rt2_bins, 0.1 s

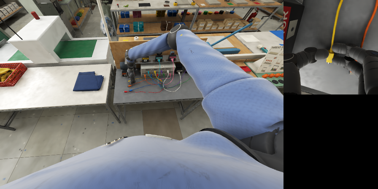R 849 80 7, -3 11 -99, -90 -43 -2, 6, tips 0 -16 158, 15 11 160, -15 14 160. Base. Camera 128 -7 878, 52 -3 -86, -6 -100 0

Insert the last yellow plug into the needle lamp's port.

0 127 126 136 128 128 119 255 128 129 128 128 128 128 128 128 128 128 128 128
